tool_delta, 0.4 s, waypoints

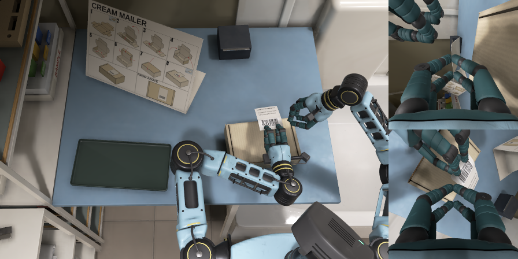R 321 1121 550, -49 87 4, -59 -36 72, 0, tips 19 -7 131, 19 7 131, -19 7 130, -19 -7 130. L 251 1154 525, -8 20 98, 2 98 -20, 0, tips 19 3 131, 19 -8 131, -19 -5 131, -19 7 130. Base. Camera 2159, 0 91 41, 100 0 0

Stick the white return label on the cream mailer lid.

R510517507502502471500t500502499i500497498m500497499r500504499 L505519457499498500501t500489494i500516492m500516491r500486493 B500500500
